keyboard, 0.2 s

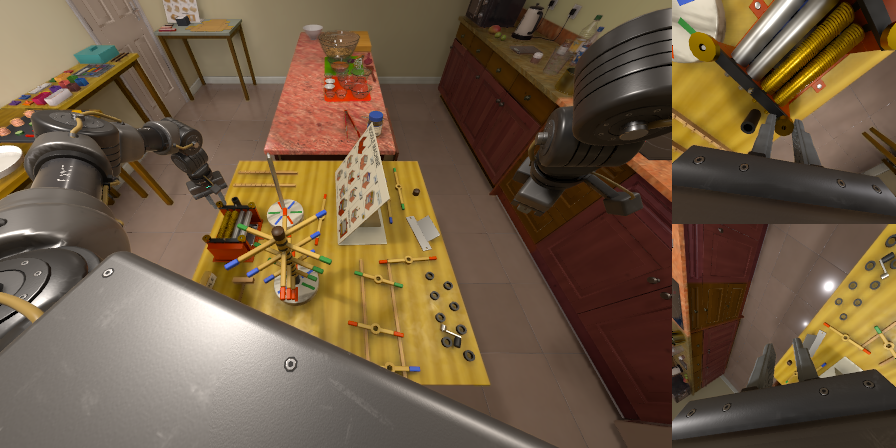R 392 337 304, 42 86 28, -60 49 -63, 26. L -441 638 560, -1 100 1, -82 0 -57, 24. Base. Head 22 54. Camera 758, 0 81 59, 100 0 0

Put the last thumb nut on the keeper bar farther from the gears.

L> f1 x24
